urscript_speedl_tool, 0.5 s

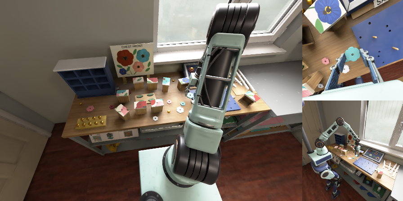R 303 654 537, 0 100 1, 100 1 -5, 55. Base. Head -8 54. Camera 740, 0 81 59, 100 0 0

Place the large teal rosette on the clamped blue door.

speedl(in_tool([-0.042, 0.219, -0.045, -0.01, -0.01, 0.39]), a=5)
rq_move(172)
set_base([0.000, 0.000, 0.000])
set_head([0.00, 0.00])
